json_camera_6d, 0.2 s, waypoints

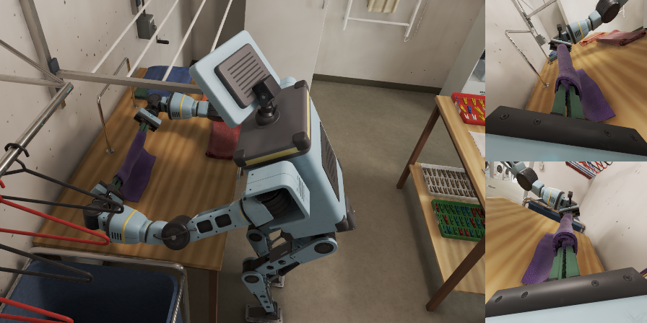R -446 -116 1674, -16 76 -63, -74 -51 -43, 3. L -485 74 1483, 12 -55 83, 72 62 31, 5. Base. Camera 1994, 6 -72 -69
{"right": {"position": [-0.446, -0.116, 1.674], "rotation": [0.652, -0.397, -0.646, -0.742, -0.511, -0.435], "gripper": 0.003}, "left": {"position": [-0.485, 0.074, 1.483], "rotation": [0.688, -0.556, -0.465, 0.716, 0.624, 0.313], "gripper": 0.005}, "base": [0.000, 0.000, 0.000]}

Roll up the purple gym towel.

{"right": {"position": [-0.448, -0.115, 1.675], "rotation": [0.759, -0.309, -0.573, -0.632, -0.558, -0.538], "gripper": 0.005}, "left": {"position": [-0.485, 0.075, 1.484], "rotation": [0.795, -0.457, -0.399, 0.597, 0.705, 0.383], "gripper": 0.003}, "base": [0.000, 0.000, 0.000]}
